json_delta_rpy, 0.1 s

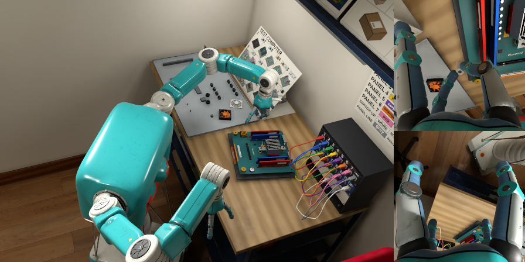R 367 -177 241, 0 -1 -100, -24 97 -1, 126, tips 0 -73 123, 72 0 123, 0 72 123, -72 0 123. L 472 463 125, 0 0 -100, 79 -61 0, 8, tips 0 10 123, 86 0 117, 0 -11 123, -81 0 119. Base. Camera 419 -807 1326, -12 67 -73, 97 24 5

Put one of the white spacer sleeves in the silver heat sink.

{"left": {"position": {"x": 19.9, "y": -15.0, "z": 3.7}, "rotation": {"roll": 0.3, "pitch": -0.1, "yaw": -0.4}, "grip": 0.00}}
